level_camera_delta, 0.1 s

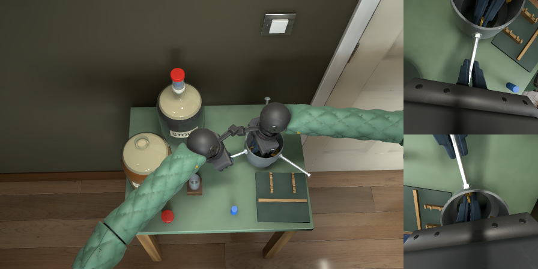R 172 1215 551, -18 98 -2, -36 -5 93, 3. L 86 1212 517, 42 89 17, 37 0 -93, 8. Base. Camera 1297, 0 90 44, 100 0 0

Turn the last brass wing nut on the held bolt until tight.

R499505500482500494497 L500501500500501500492 B500500500
